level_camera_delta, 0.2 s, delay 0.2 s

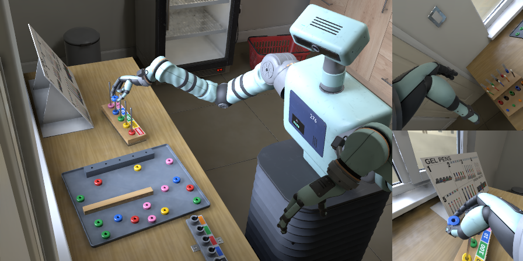R -232 961 1397, -52 71 -48, -67 0 74, 12, tips 13 22 104, 13 56 105, 5 37 55. L 259 711 632, 0 100 0, 92 0 39, 81, tips 13 10 103, 18 -89 104, 3 -90 105. Base. Camera 1137, 4 62 79, 100 -6 0

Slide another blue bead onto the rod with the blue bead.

R484501586500507500488t501509498i501492498m500500499 L500500500500500500500
